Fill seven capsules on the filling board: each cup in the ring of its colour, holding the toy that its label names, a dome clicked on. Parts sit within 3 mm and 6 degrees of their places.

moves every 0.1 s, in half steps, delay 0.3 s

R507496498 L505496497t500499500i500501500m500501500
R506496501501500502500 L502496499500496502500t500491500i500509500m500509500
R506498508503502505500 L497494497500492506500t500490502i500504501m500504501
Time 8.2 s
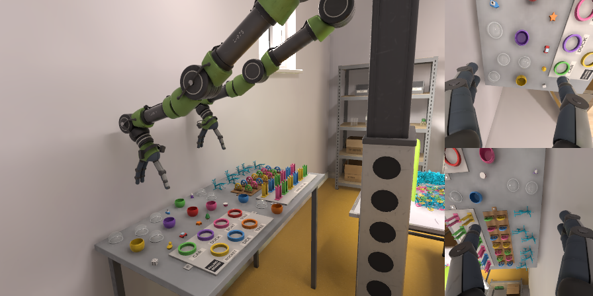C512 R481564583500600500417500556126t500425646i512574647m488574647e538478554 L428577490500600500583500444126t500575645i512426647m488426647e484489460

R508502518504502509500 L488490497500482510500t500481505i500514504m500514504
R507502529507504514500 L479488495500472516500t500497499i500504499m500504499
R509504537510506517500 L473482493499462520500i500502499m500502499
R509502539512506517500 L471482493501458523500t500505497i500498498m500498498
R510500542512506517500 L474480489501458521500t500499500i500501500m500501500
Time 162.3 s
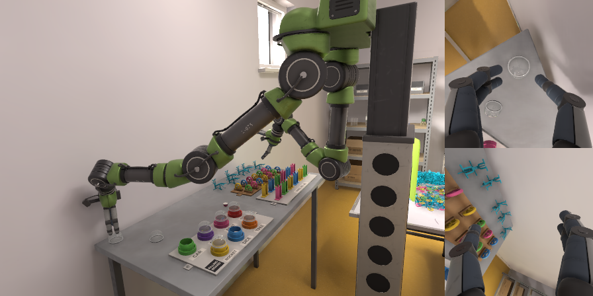C512 R544573613445543571473410534126t500425646i512574647m488574647e614584525 L389614479501600500462500592054t500536646i512465646m488465647e480550447

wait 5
L506506501500508500500
L508518502500514500500
L508530502500516500500
L506536501500512500500
L504534501
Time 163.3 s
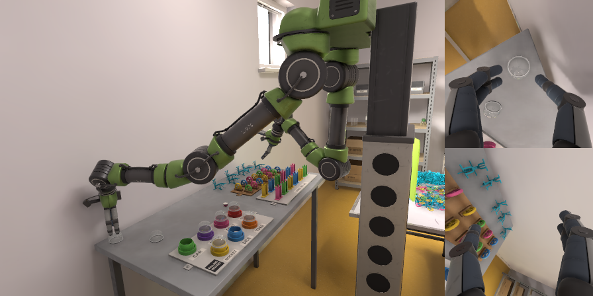C512 R544573614445543571473410534126t500425646i512574647m488574647e614584525 L389614479500600500462500592054t500536646i512465646m488465647e481550447

L504526501t500496500i500504501m500504500
L502514499t500495500m500505500
L504508499t500495500i500505500m500505500
Lt500495500i500505500m500505500
L502500500t500495500i500505500m500505500
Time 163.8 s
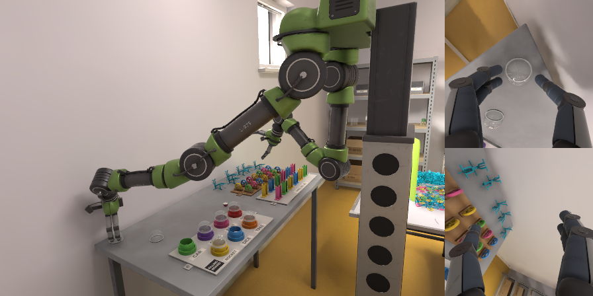C512 R544573614445543571473410534126t500425646i512574647m488574647e614584525 L390621480501600500469500595053t500536646i512465646m488465647e478547447

Lt500500499i500501500m500505500
Lt500498500i500502500m500501500
Lt500493498i500505499m500504499
Lt500488497i500508498m500506498
L504490499t500487497i500509498m500508498
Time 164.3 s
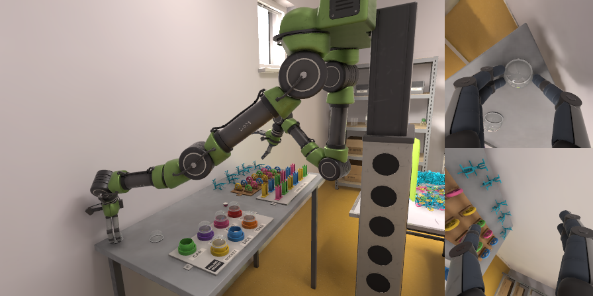C512 R544573614445543571473410534126t500425646i512574647m488574647e614584525 L390623480500600500469500595044t500531646i512470647m488471647e478547447

L504474499i500509498
L511448497m500508498
L523422491500502500500t500490498i500510498
L548414483m500509498
L575422473500504500500
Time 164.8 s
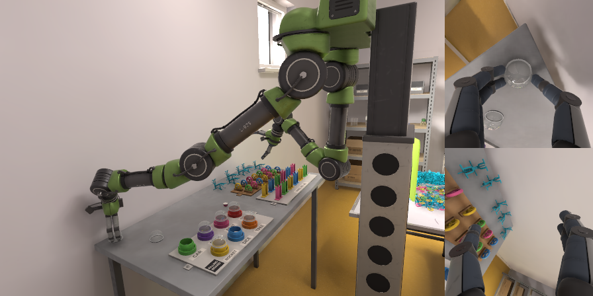C512 R544573614445544571473410534126t500425646i512574647m488574647e614584525 L390621480500600500469500595040t500528645i512470647m488472646e478547447

L599446465500504500500
L615470459500504500500
L622488456500504500500
L625496455500504498500
L625498455499506498500
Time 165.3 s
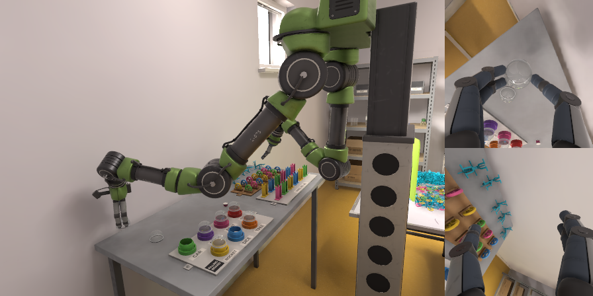C512 R544573614445543571473410534126t500425646i512574647m488574647e614584525 L403606475499600500471500596039t500528645i512471647m488473646e490561444

L625500455
L625500455499504498500
L624502457500504498500
L622502456500506498500
L620504458
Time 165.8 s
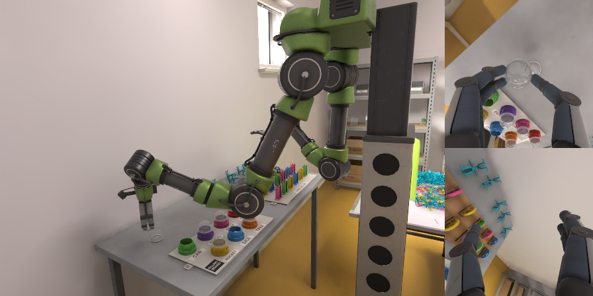C512 R544573614445543571473410534126t500425646i512574647m488574647e614584526 L429605466499600500474500597039t500528645i512472647m488473646e513575439

L611510462
L595518466
L568524474
L541528485500502500500
L520524493
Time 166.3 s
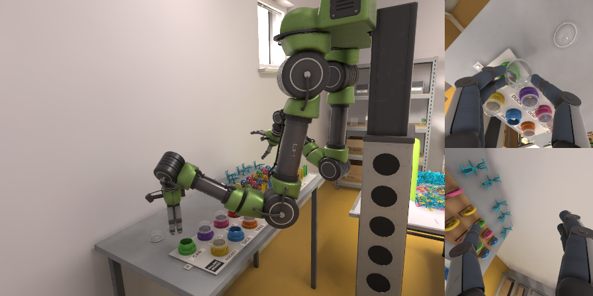C512 R544573614445543571473410534126t500425646i512574647m488574647e613584526 L454606457500600500477500597039t500528645i512472647m488473646e536583435

L507516498
L502506499499500498500
hold
hold
hold
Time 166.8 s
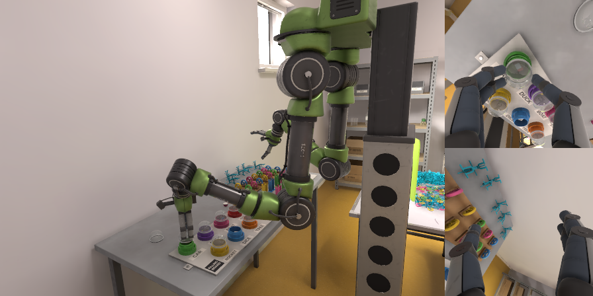C512 R544573614445544571473410534126t500425646i512574647m488574647e613584526 L461611454500600500478500598040t500529645i512471647m488472646e546584434

hold
hold
L500500500
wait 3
L502504499t500487496i500511497m500509498
L502508499t500485496i500512497m500511498
L502514499i500513497
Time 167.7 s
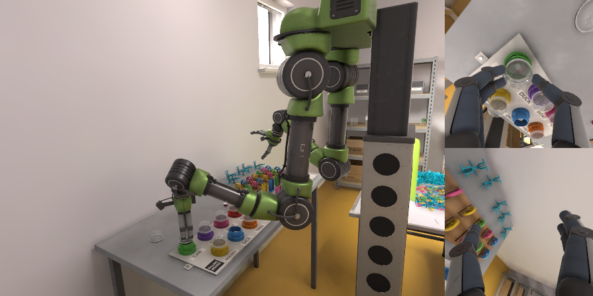C512 R544573614445543571473410534126t500425646i512574647m488574647e613584526 L461611455501600500478501598041t500529645i512471647m488472646e545584434

L500514500m500511497
L500516500
L502516500
L502516499501500502500
L502516500
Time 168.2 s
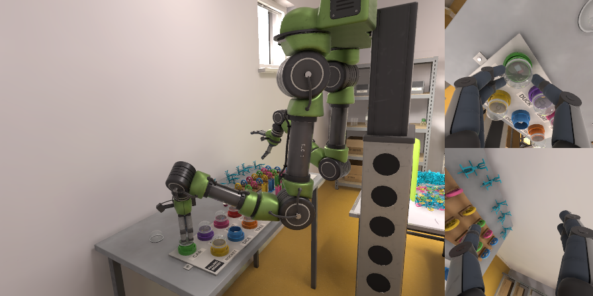C512 R544573614445543571473410534126t500425646i512574647m488574647e613584526 L461613455501600500478501597041t500529645i512470647m488472647e546584434

L500520500
L500522500
hold
hold
hold
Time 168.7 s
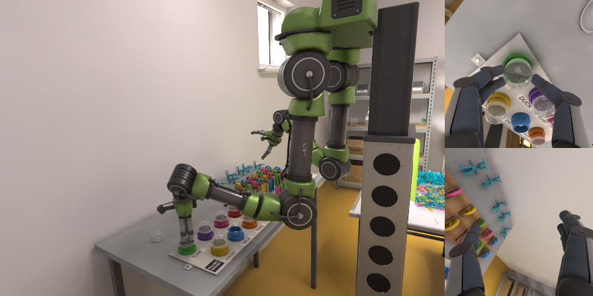C512 R545573614444543571473410534126t500425646i512574647m488574647e613584526 L461615455499600500478500597041t500528645i512469646m488471646e547584434

L500510498t500489497i500510498m500510498
L500502498t500496500i500504500m500503500
L500500498t500501500i500499500m500499500
L500498500500500498500t500502500i500498500m500498500
L502484500t500503500i500497500m500497500
L502468499t500504500i500496500m500496500
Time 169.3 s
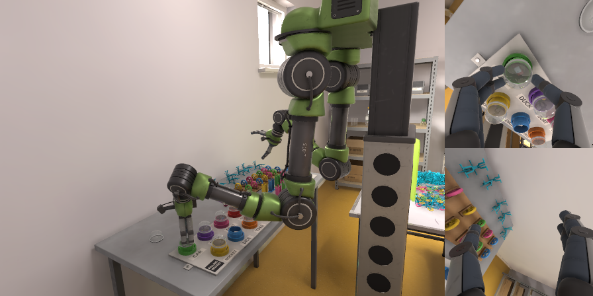C512 R544573614445543571473410534126t500425646i512574647m488574647e613584526 L461614455499600500478500597043t500529645i512468646m488470646e547584434

L502448499t500506500i500496500m500495500
L500440500i500498500m500497500
L487448509500502500500
L472464522500506500500t500502501m500499501
L447480540500516500500
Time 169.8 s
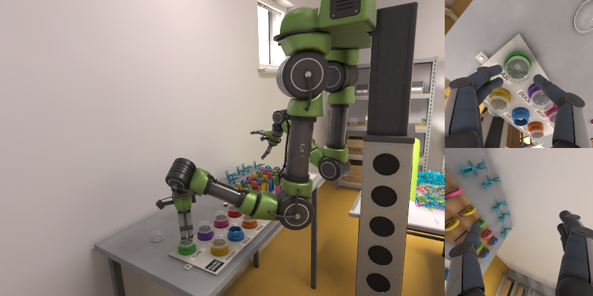C512 R544573614445543571473410534126t500425646i512574647m488574647e613584526 L461609455500600500478500597052t500534645i512464646m488466646e545584434

L424490555500526500500
L411494567500534500500
L406498569500538500500
L406504569502540500500
L409514566502540500500
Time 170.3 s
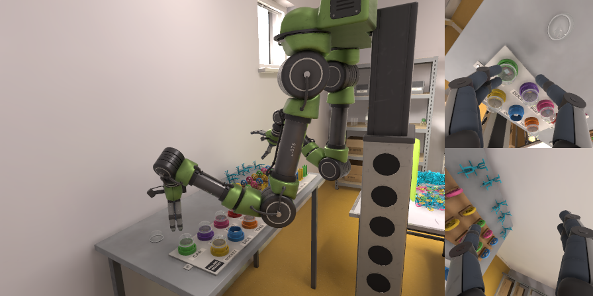C512 R544573614445543571473410534126t500425646i512574647m488574647e613584526 L451603462500600500488500599056t500537646i512464646m488464647e534582435

L424532555502534500500
L444546544501528502500
L467550527
L484542513500508502500
L495528503
